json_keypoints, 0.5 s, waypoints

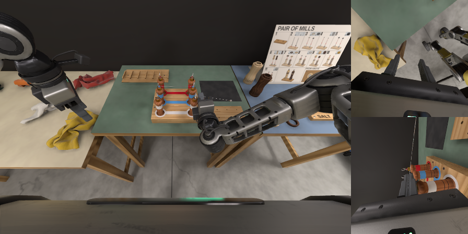R 462 -105 141, 99 2 -12, -12 -16 -98, 0. L 340 290 195, 0 0 -100, -76 -64 0, 50. Base. Head 0 55. Camera 112 0 489, 57 0 -82, 0 -100 0
{"right": {"points": [342.9, -107.5, 155.7, 463.1, -103.9, 151.1, 460.8, -107.1, 131.5]}, "left": {"points": [339.8, 290.0, 315.4, 313.1, 267.7, 195.4, 366.5, 312.6, 195.4]}, "base": [0.0, 0.0, 0.000], "head": [0.000, 0.959]}

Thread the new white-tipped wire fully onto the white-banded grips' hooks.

{"right": {"points": [336.9, -105.5, 156.0, 457.2, -101.9, 151.1, 454.8, -105.1, 131.5]}, "left": {"points": [339.7, 289.9, 315.5, 313.0, 267.8, 195.5, 366.3, 312.8, 195.6]}, "base": [-0.2, 0.0, 0.000]}
